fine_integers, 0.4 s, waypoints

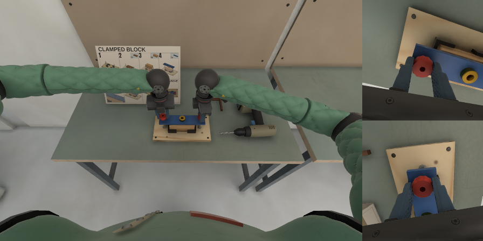R 598 -92 891, 0 0 -100, -99 -11 0, 32. L 600 84 891, 0 0 -100, 7 -100 0, 30. Base. Head 0 54. Camera 136 0 1512, 58 0 -82, 0 -100 0
59817,-9169,89062,23381,-20975,-20,3179,60036,8434,89063,31374,1103,49,2988,0,0,0,7,9478

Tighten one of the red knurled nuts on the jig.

59813,-9187,88891,24701,-19404,-36,4179,60033,8439,89064,31230,3226,27,4088,-5,10,8,181,9348
